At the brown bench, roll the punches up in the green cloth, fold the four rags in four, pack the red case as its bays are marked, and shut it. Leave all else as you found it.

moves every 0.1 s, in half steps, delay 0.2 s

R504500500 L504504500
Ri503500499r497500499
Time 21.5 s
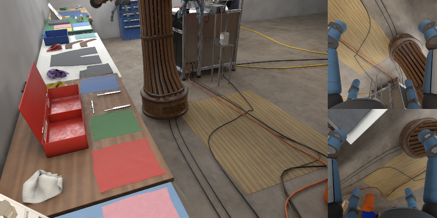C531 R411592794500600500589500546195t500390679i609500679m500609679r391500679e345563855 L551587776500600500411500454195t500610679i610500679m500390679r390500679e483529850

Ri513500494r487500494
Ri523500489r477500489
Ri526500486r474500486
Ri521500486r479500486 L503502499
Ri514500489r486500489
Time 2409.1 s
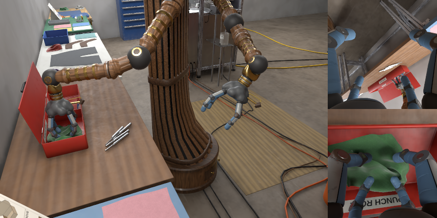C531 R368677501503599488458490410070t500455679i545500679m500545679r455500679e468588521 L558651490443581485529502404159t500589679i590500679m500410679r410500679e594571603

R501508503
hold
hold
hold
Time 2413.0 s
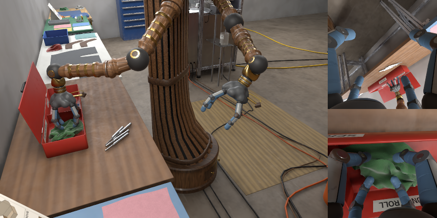C531 R365675521502599488457490410074t500452680i545500679m500545679r455500679e466591526 L558651490443581485529502404159t500589679i590500679m500410679r410500679e594571603

R506454489505500504500
R507456488506500507500
R506458489507500505500
R507458488507500505500
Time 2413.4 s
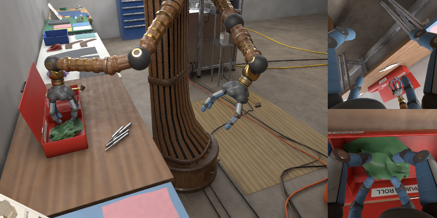C531 R366664519500599490458491410071t500454679i545500679m500545679r455500679e469589521 L558651490443581485529502404159t500589679i590500679m500410679r410500679e594571603

R507456488507500505500t500501500
R507456488507500505500
R511460489506498507500t500502500i498500500m500499500r501500500e520490482
R532478484504492506500t500503499i495500499m500495499r505500499
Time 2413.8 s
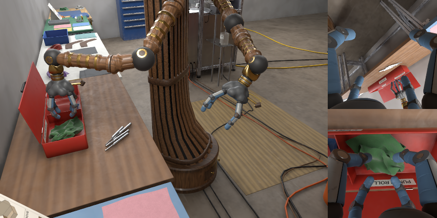C531 R367655516496600495458494409071t500455679i545500679m500545679r455500679e474589518 L558651490443581485529502404159t500589679i590500679m500410679r410500679e594571603

R555494480503484503500t500502500i497500500m500497500r502500500
R568502478503480503500t500503499i496500499m500496499r504500499
R569502477502480505500t500506498i491500497m500491497r509500497
R567504476501480503500t500499500i499500500m500499500r501500500e568530502
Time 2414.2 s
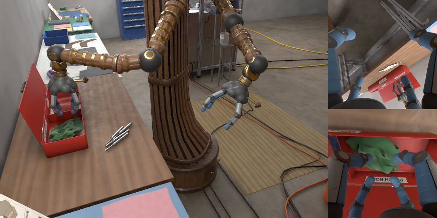C531 R374650512492600498464495407065t500457678i542500679m500542679r458500678e483590515 L558651490443581485529502404159t500589679i590500679m500410679r410500679e594571603

R566504478501480503500t500503500i495500499m500495499r505500499e565526503
R565504480503482503500t500498502i502500502m500502502r498500502e566526507
R566502478503482503500t500501500i498500500m500498500r501500500
R567502476501480503500t500507497i489500496m500489496r511500496
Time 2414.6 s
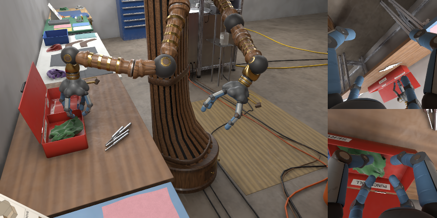C531 R387650507489599498477495403058t500460678i537500678m500537677r462500677e499598516 L558651490443581485529502404159t500589679i590500679m500410679r410500679e594571603

R566502478501480503500t500504501i499500501m500499501r501500501
R566504478503480503500t500502500i497500500m500497500r502500500
R566504478503480503500t500497502i504500503m500504503r496500503e558522522
R566502478501482503500t500500501i500499500m500501500r499500500e556518521
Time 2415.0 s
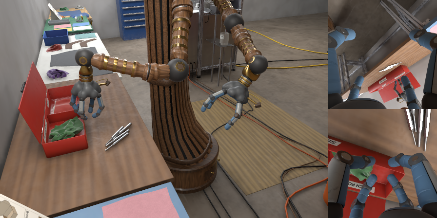C531 R402651502486599498492496400048t500464677i532500676m500532676r468500676e514605520 L558651490443581485529502404159t500589679i590500679m500410679r410500679e594571603

R563504479502482501500t500505499i494500498m500494498r506500498e550518525
R551514495501488498500t500502500i501500500m500501500r500500501
R537524510500494494500m500502501
R529530515501498492500
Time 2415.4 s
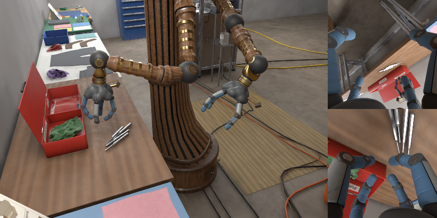C531 R418652495482598497508499400048t500465679i532500678m500533678r467500677e526610526 L558651490443581485529502404159t500589679i590500679m500410679r410500679e594571603

R529530515502498490500i502500501
R529530513501498492500
R531530514499498491500
R530528516499498491500
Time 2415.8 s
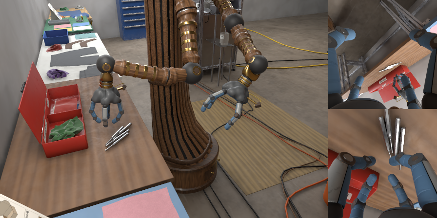C531 R426658497487599497511499401049t500465679i534500678m500534679r466500679e530614531 L558651490443581485529502404159t500589679i590500679m500410679r410500679e594571603

R527526514501498492500e514504509
R515516510
R505504504
hold
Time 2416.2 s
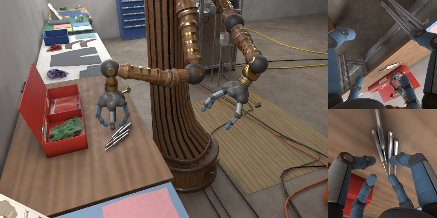C531 R432665500492600497513498401049t500465679i535500679m500534679r466500679e534616536 L558651490443581485529502404159t500589679i590500679m500410679r410500679e594571603

hold
R482482502499506502500t500497500i502500500m500503500r497500500
R467466498498512506500i503500500
R458458497497514507500t500496500i505500500m500505500r495500500
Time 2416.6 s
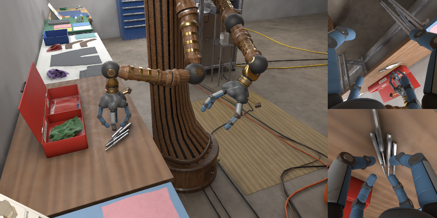C531 R433666500493600498512499401050t500465679i535500679m500534679r466500679e534616536 L558651490443581485529502404159t500589679i590500679m500410679r410500679e594571603

R459458495497514507500t500498500i503500500m500503500r497500500
R460458498497514507500t500496500i505500500m500505500r495500500
R461458496497512507500i503500500m500503500r497500500e483476466
R461458496497512507500t500495500i505500500m500505500r495500500
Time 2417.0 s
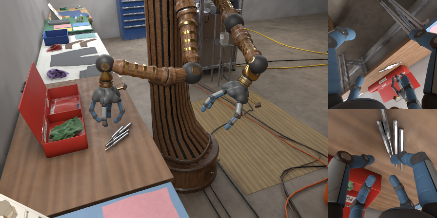C531 R425658499489599497503497400058t500461679i539500679m500539679r461500679e530613530 L558651490443581485529502404159t500589679i590500679m500410679r410500679e594571603

R458462497498514506500t500498500i502500500m500503500r497500500
R442476506499516504500t500496500i505500500m500505500r495500500
R427492513498518499500i503500500m500503500r497500500
R420498515497518497500t500495500i505500500m500504500r495500500
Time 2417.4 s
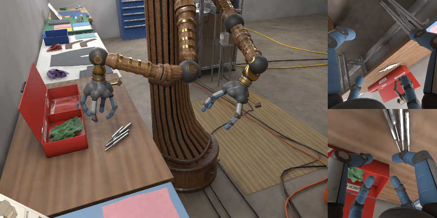C531 R415649498484599497492496400068t500456679i543500679m500544679r456500679e525608523 L558651490443581485529502404159t500589679i590500679m500410679r410500679e594571603

R418498514495518496500t500498500i502500500r498500500e427462466
R417498516495518496500t500496500i504500500m500504500r496500500e426460470
R420498515497518497500e423462478
R422498516497518497500t500496500i505500500m500504500r495500500e422464486
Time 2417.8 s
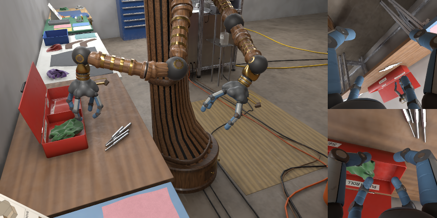C531 R397649500486599497478494403076t500452679i548500679m500548679r452500679e510601516 L558651490443581485529502404159t500589679i590500679m500410679r410500679e594571603

R420496515497518497500i503500500r497500500e423462490
R420498515497518497500t500496500i504500500m500504500r496500500e420462496
R424502514496516499500e423464501
R449514511495510496500
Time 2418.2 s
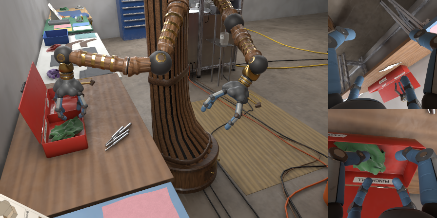C531 R380648503490599497464494407084t500448679i552500679m500552679r448500679e492592512 L558651490443581485529502404159t500589679i590500679m500410679r410500679e594571603

R476528508494504493500
R489536507494500493500
R492534505494498493500
R491534507492500493500
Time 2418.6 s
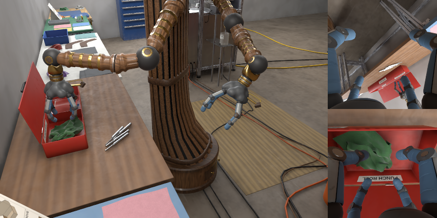C531 R370653505494600495458493410089t500445679i554500679m500554679r446500679e479586513 L558651490443581485529502404159t500589679i590500679m500410679r410500679e594571603

R489536507492500493500
R486536508494500493500
R489534507494500493500
R494532504496500494500
